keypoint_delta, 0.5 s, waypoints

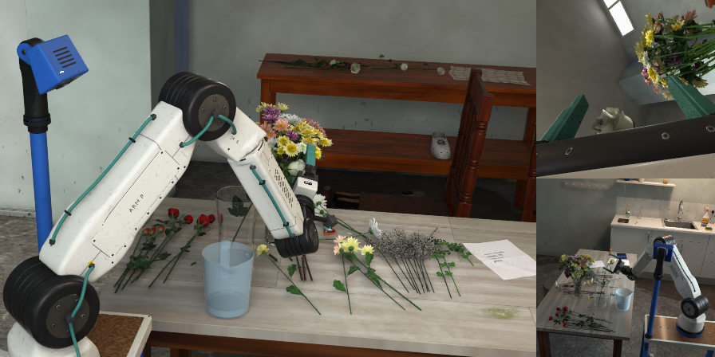R 106 687 1825, 8 -41 91, -26 87 42, 108. Camera 1000, 1 37 93, 100 -3 0

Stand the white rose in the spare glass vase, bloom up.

R491542418500499501500499501
